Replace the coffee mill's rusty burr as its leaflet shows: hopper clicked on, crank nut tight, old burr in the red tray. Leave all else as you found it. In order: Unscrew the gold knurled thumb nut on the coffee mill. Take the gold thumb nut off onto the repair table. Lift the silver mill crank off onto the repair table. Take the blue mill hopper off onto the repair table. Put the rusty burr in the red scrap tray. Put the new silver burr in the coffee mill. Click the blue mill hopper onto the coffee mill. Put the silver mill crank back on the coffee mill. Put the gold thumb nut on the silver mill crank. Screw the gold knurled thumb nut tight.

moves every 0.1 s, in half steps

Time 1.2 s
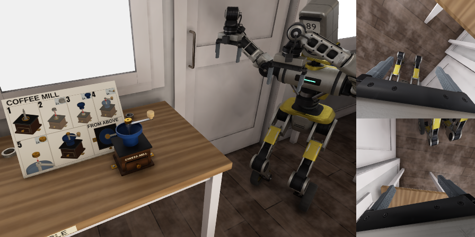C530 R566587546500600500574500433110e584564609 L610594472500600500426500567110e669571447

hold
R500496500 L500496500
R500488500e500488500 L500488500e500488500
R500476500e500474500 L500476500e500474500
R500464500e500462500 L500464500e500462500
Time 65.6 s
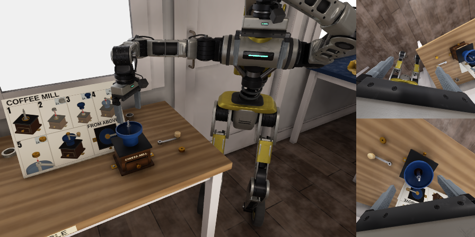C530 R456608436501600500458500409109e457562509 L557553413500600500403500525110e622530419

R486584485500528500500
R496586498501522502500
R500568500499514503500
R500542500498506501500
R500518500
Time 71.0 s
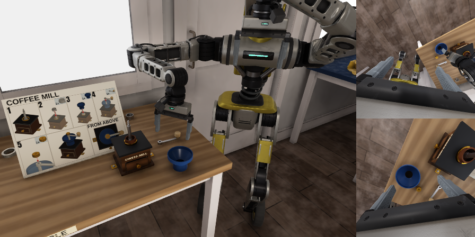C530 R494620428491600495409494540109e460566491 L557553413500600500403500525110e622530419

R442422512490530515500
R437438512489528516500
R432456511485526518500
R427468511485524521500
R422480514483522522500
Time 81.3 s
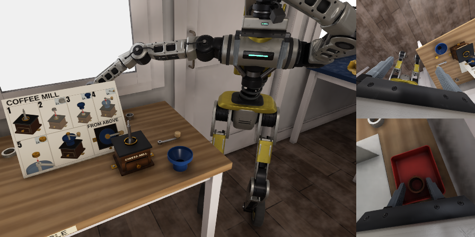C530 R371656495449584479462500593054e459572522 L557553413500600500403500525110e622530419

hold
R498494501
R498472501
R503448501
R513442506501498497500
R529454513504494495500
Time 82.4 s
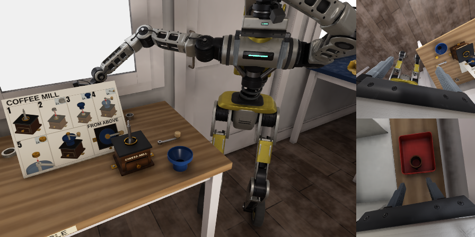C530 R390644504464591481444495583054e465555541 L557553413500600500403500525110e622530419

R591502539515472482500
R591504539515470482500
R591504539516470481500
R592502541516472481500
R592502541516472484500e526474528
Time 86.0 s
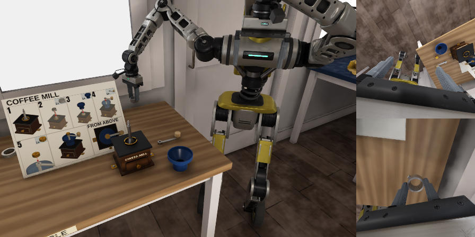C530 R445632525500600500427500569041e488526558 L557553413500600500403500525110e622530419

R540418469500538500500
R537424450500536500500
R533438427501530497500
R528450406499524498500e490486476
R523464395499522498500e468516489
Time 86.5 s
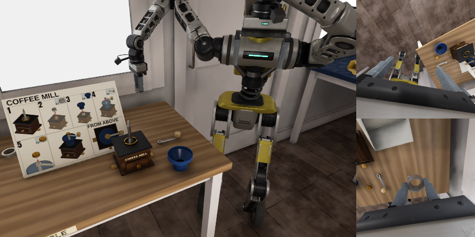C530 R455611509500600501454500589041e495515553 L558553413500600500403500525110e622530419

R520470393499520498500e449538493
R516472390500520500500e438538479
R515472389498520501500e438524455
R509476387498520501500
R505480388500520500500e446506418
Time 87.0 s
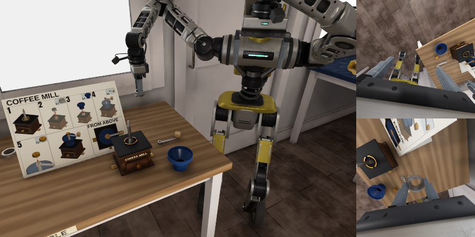C530 R460603480500600500471500596041e480522544 L557553413500600500403500525110e622530419

R498486387499522498500e450508409
R491490384497522499500e453516407
R484494384498522501500e460518403
R480500389498522501500e472512395
R480504396498522501500e488502398
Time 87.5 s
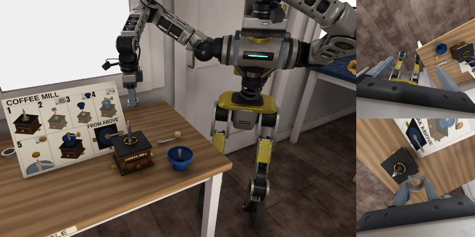C530 R457601450501600501491499600041e469525517 L557553413500600500403500525110e622530419

R482514408498520501500e499498405
R487542436498516501500
R492572463498514501500
R496594486497514502500
R498598497497514502500
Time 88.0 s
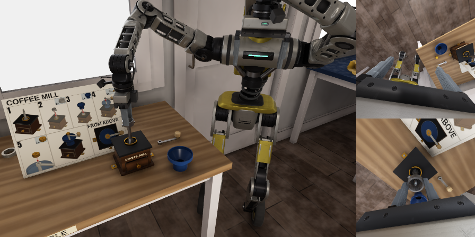C530 R454616435501600501508499600041e467528498 L557553413500600500403500525110e622530419

R500584500498510501500
R498562501
R499532498
R500512500500500500500
hold
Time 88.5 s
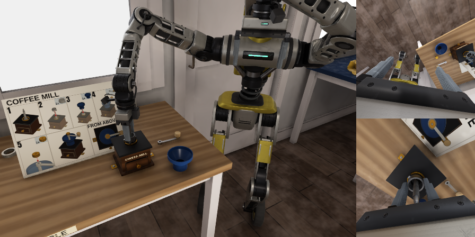C530 R454630435500600500512500599041e466533493 L557553413500600500403500525110e622530419

hold
hold
R500502500500502500500
R502506499
R502506499500502500500
R502504499
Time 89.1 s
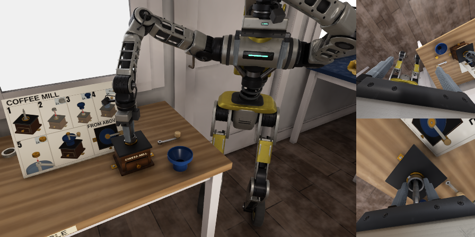C530 R455631435500600500514500599041e466534493 L557553413500600500403500525110e622530419

R501506502
R500508500
R500510500
R500508500
R500506500
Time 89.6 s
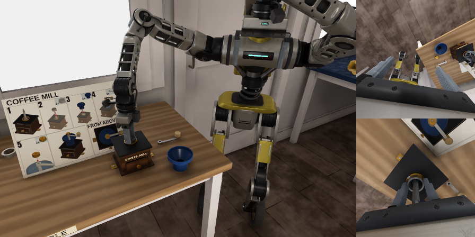C530 R455633435500600500514500599041e466534492 L557553413500600500403500525110e622530419

hold
hold
R500504500500500500540
R500502500500500500540
R500502500500500500540
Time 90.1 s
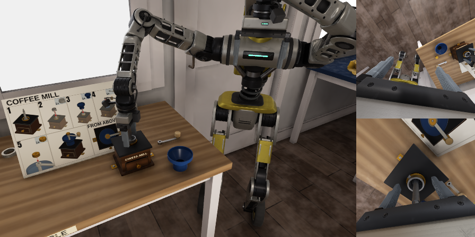C530 R455633435500600500514500599081e466534492 L557553413500600500403500525110e622530419

R500502500500500500529
hold
hold
R501496502502498499500
R501468502502490499500
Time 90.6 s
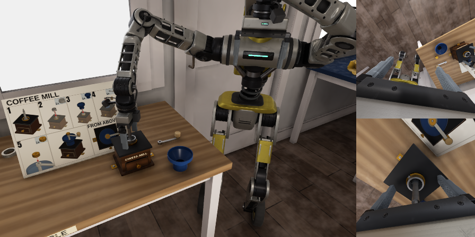C530 R455632436501600500512500599110e466534492 L557553413500600500403500525110e622530419

R500432500500482500500
R500406500500476500500
R502396499500472500500
R512406497500470500500
R527424495500470500500
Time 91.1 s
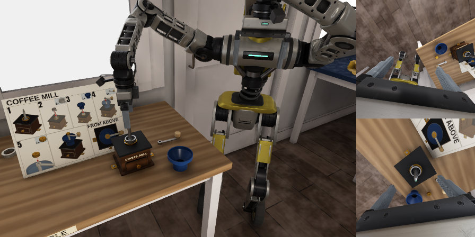C530 R457608435500600500488500599110e468527501 L557553413500600500403500525110e622530419

R557454489500472500500
R581480484501472502500e513482490
R598502481500470500500e514484477
R604516480502468499500e518484464
R600536480500466500500
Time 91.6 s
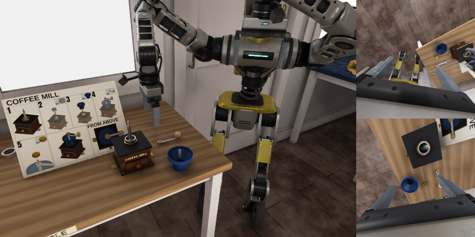C530 R480606431500600500461500592110e472521497 L557553413500600500403500525110e622530419

R592556482500466500500e508510447
R580574485499466498500e497532444
R567586488499468498500e491550442
R558592488499468498500e498548438
R549592489499470498500e509540434
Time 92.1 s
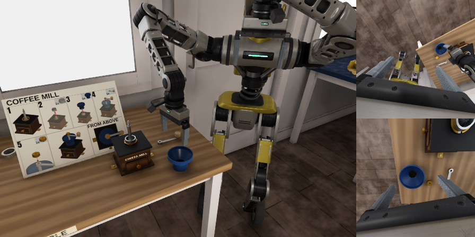C530 R499627427500600500435500576110e473529481 L557553413500600500403500525110e622530419

R535582493499476498500e513534443
R520568495499482498500
R508540498
R502514499498496501500
hold
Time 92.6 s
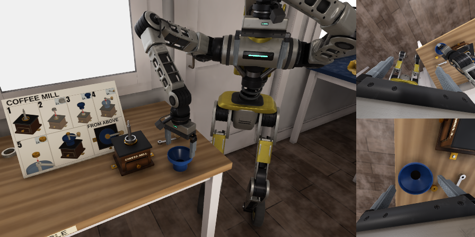C530 R503639426500600500426500568110e475535471 L557553413500600500403500525110e622530419

hold
R497520499
R498540501
R500548500
R500542500
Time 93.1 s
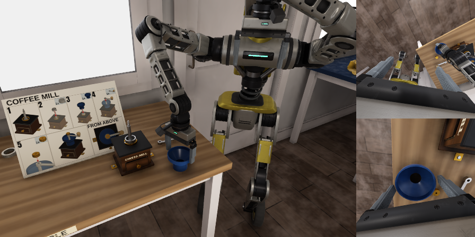C530 R503647426500600500426500568110e476538468 L557553413500600500403500525110e622530419

R500526500
hold
hold
R500500500
R500500500500500500460
R500500500500500500460
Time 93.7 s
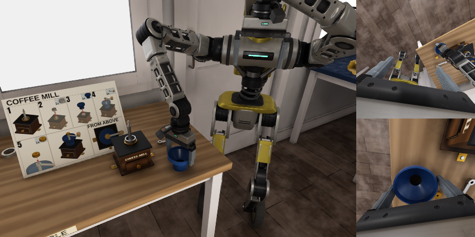C530 R503649426500600500426500568104e477540466 L557553413500600500403500525110e622530419

R500500500500500500460
R500500500499500498490
R500496500500500500490
R500480500500494500490
R498458501500488500500
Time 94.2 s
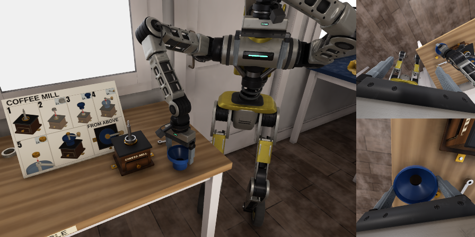C530 R503646426500600500425500566099e477539467 L557553413500600500403500525110e622530419

R492438502500480500500
R483426503500472500500
R474418504500466500500
R468414505500462500500e474482565
R467412508500462500500e476486565
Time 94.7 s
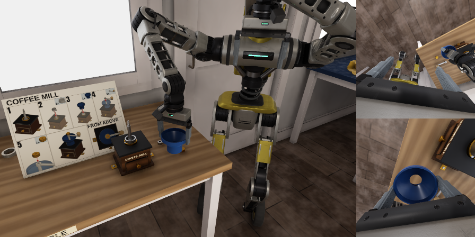C530 R497625427500600499409501541099e471532481 L557553413500600500403500525110e622530419

R467412508500462500500e482488560
R468412505500462500500e487490552
R466416506501462502500
R463426508501462502500
R458436509500462500500
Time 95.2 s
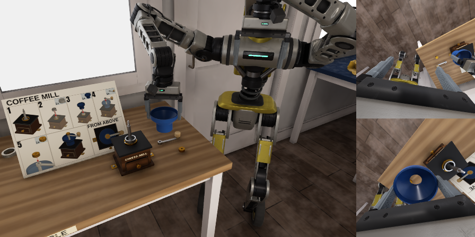C530 R488604430500600500400500507099e467529495 L557553413500600500403500525110e622530419

R447446509500462500500
R436454510500462500500
R425466515501462502500
R417478517501462502500
R413492517500462500500
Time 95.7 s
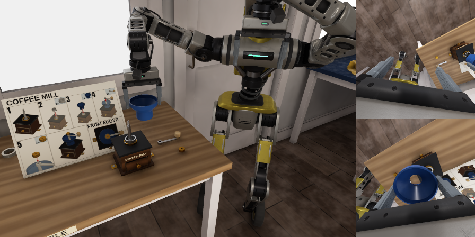C530 R468594433501600500404500472099e464533504 L557553413500600500403500525110e622530419

R414502516500462500500e485532518
R429522514501462502500
R450542509501462502500
R473566505499462503500
R491582501498462501500
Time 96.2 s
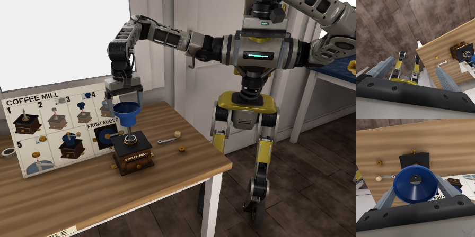C530 R454605436500600500419500441099e461541507 L557553413500600500403500525110e622530419

R500586500500464500500
R502578499500470500500
R502560499500482500500
R500540500500492500500
R500520500
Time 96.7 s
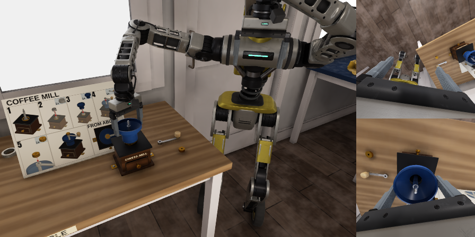C530 R454622436500600500432500427099e460545504 L557553413500600500403500525110e622530419

hold
hold
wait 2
R501500497
R501506497
R502512499
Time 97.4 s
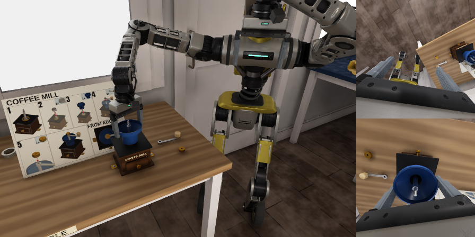C530 R455623435500600500432500427099e460545503 L557553413500600500403500525110e622530419

R500516500
R500518500
R500520500
R500526500
R500528500499500498500
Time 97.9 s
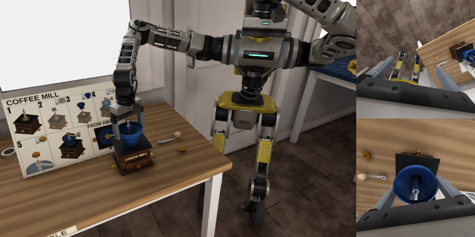C530 R455625435500600500432500427099e460545502 L558552413500600500403500525110e622530419

R498526501
hold
hold
R498512501e498510504
R498504501
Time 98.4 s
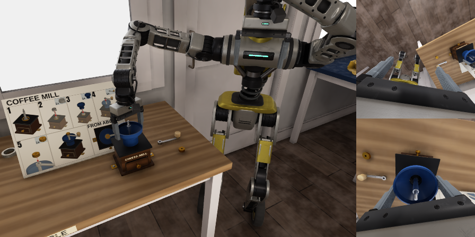C530 R455625435500600499432500427098e460546503 L558553413500600500403500525110e622530419

R498498501
R500494500
R500492500
hold
hold
R500494500502498499512
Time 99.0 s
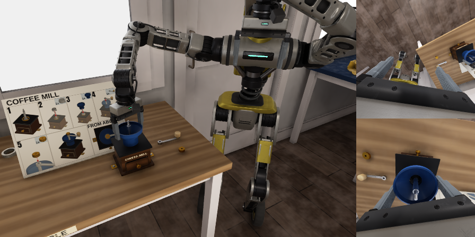C530 R455625435500600499432500427098e460546504 L557553413500600500403500525110e622530419

R500490500
R498464501502488499500
R499438503500476500500
R502422503500470500500
R507420508500468500500
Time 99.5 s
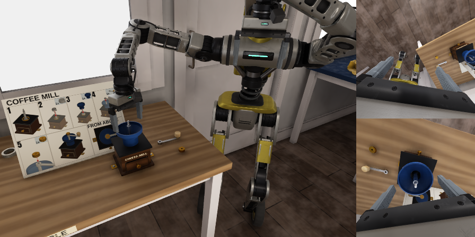C530 R455614436500600499443500418110e460544507 L557553413500600500403500525110e622530419

R520438521501468502500
R535460539501466502500
R548484557501466502500
R557498568499466503500
R559516567499464503500
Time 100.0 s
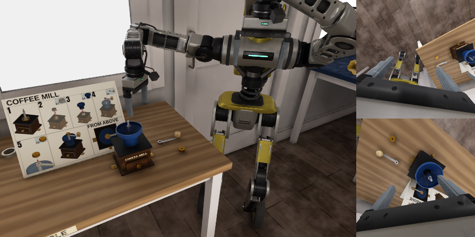C530 R465604447498600499471498404110e459552520 L557553413500600500403500525110e622530419

R556528562500464504500
R548542553502464503500e506594538
R537554543501464502500
R528570535503466501500
R523580526503466501500
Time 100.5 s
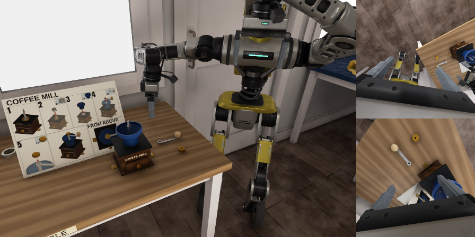C530 R476616460496600497504498400110e461577530 L557553413500600500403500525110e622530419

R519588519503464501500
R516594516501464502500
R514592515501464502500
R511584514501464502500
R507574508500472500500
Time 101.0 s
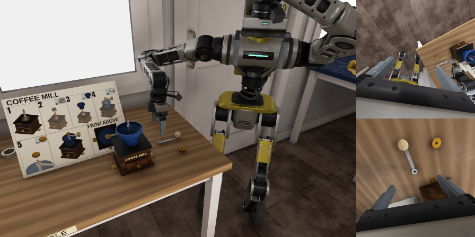C530 R480640464496600498537500407110e465585536 L557553413500600500403500525110e622530419

R505564504500482500500
R501538502500490500500
hold
hold
hold
hold
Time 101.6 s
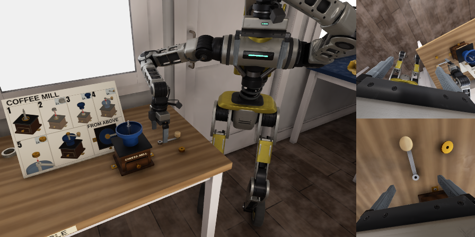C530 R481648465496600498545500411110e465585536 L557553413500600500403500525110e622530419

R502516499500500500460e495494496
R502530499500500500460
R500536500501500502460
R500534500498500501462
R500534500
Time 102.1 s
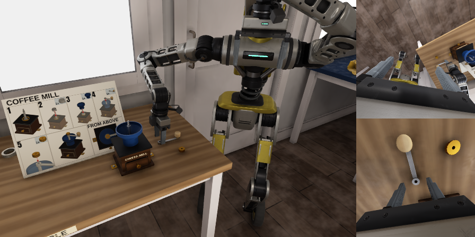C530 R481655465496600497545500411042e465585534 L557553413500600500403500525110e622530419

R500532500500500500500
R499518498
R502506499
hold
R500500500
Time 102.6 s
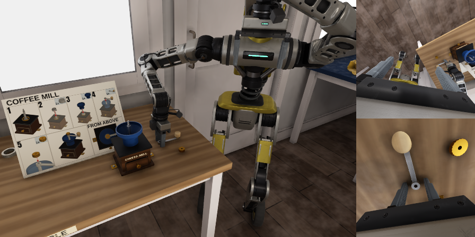C530 R481660465496600498545500411042e465587534 L557553413500600500403500525110e622530419

R500500500500500500460
R500500500500500500460
R500500500500500500470
hold
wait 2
R500496500
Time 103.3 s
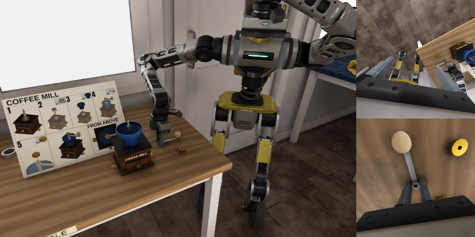C530 R481660465496600497545500411021e465587534 L557553413500600500403500525110e622530419

R500478500
R499454498
R495426496e493472504
R492406491e496482505
R488394488502500499500
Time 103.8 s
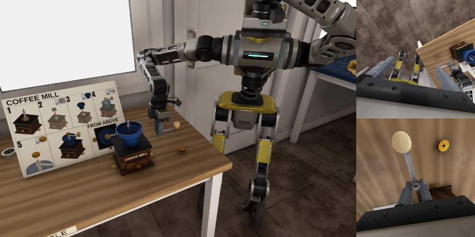C530 R480642464496600497545499411021e464582535 L557553413500600500403500525110e622530419

R487392487
R486390485
R485392483
R475398473502500499500
R465408461
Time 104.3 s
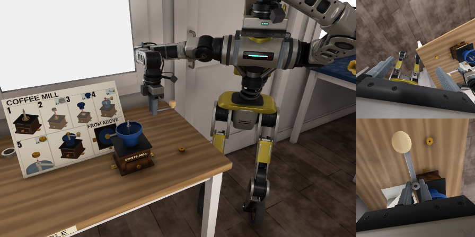C530 R475614458496600498545500411021e461574529 L557553413500600500403500525110e622530419

R451428445501500497500
R438452432501500495500
R431476424
R431492424501500497500e507416430
R444508438
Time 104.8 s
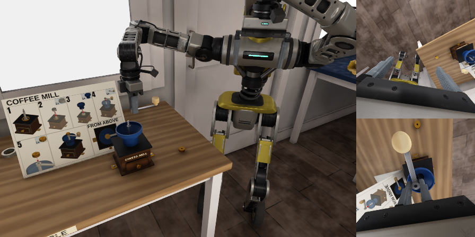C530 R458605440500600500545500411021e459547514 L557553413500600500403500525110e622530419

R460518456
R478524478
R491522493500500500500
R498516501
hold
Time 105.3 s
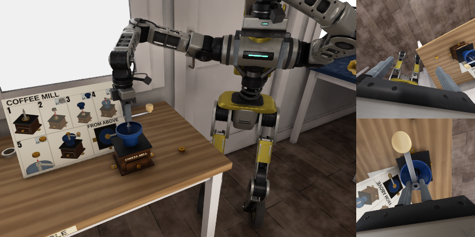C530 R454610436500600500545500411021e460544507 L557553413500600500403500525110e622530419

hold
hold
R503502501
R504508500500502500500
R504514500
R503516501
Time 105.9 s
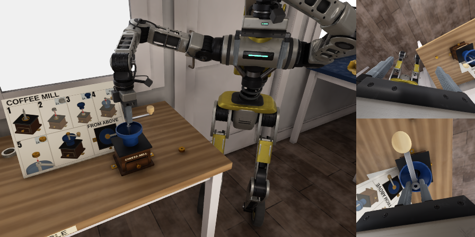C530 R455612436500600500545500410021e460544507 L557553413500600500403500525110e622530419

R500518500
R500518500
R500518500
R501518502
hold
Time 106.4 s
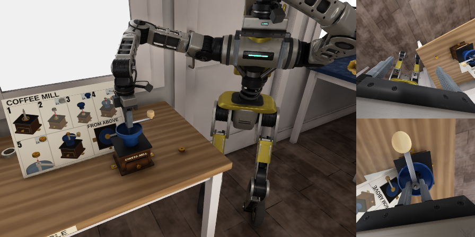C530 R455617436499600500545500411021e460545506 L557553413500600500403500525110e622530419

hold
R500500500
hold
R500500500500500500525
hold
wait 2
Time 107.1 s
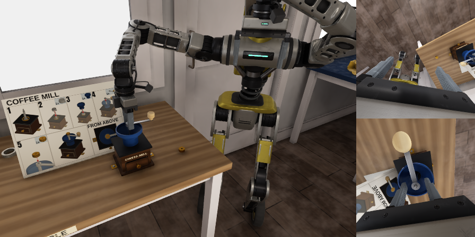C530 R455617436500600500545500411046e460545506 L557553413500600500403500525110e622530419

R500494500
R500470500502494499500
R503446501500488500500
R517438506500482500500
R535446512500476500500
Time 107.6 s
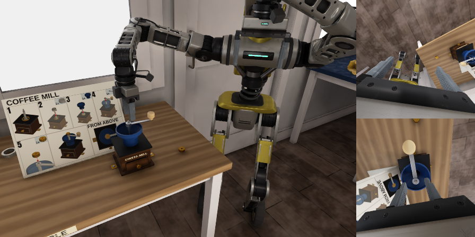C530 R457606437500600500553500416046e460543508 L557553413500600500403500525110e622530419

R557466517500470500500
R577486524500468500500e497510523
R592498529502466499500e496514516
R599504529502466499500
R596514529502466499500
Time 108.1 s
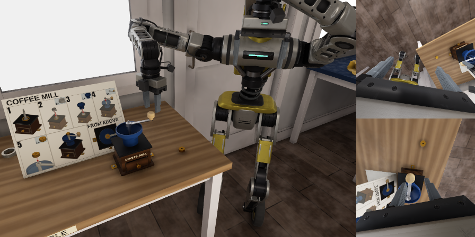C530 R480604443499600500577500436046e460545512 L557553413500600500403500525110e622530419

R591528527500464500500
R579546523499464498500
R565564519501464497500
R549582515502464499500
R537592511500464500500
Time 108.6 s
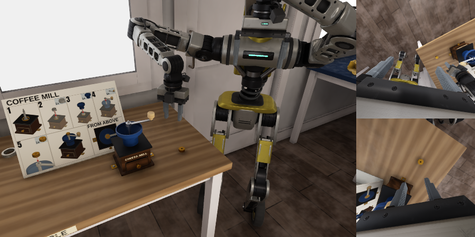C530 R497620449499600500593501464046e460543507 L557553413500600500403500525110e622530419

R531598509499466498500e501512455
R528600509499466498500
R527596507499466498500e515496428
R525588506500466500500e527482412
R516578504500474500500e530484414
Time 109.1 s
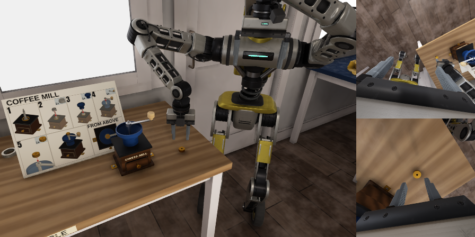C530 R505645451500600500600500495046e464543489 L557553413500600500403500525110e622530419

R508566502499482498500e524500435
R503538501499490498500
hold
R500500500
hold
R498502501
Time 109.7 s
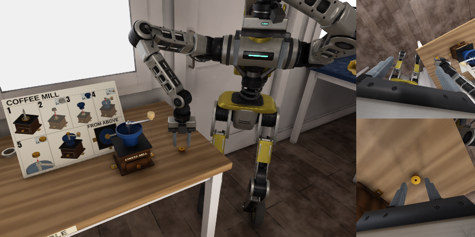C530 R505652451500600500600500501046e467543481 L557553413500600500403500525110e622530419

R500514500
R500530500
R500536500
R500532500e515508467
R500520500
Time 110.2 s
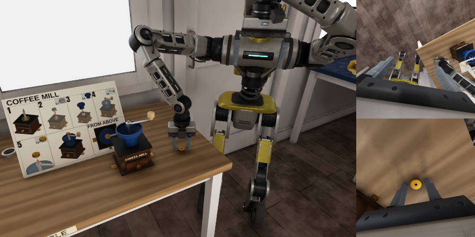C530 R505659451501600500600499501046e468547476 L557553413500600500403500525110e622530419

hold
hold
hold
R500500500501500502460
R500500500501500502460
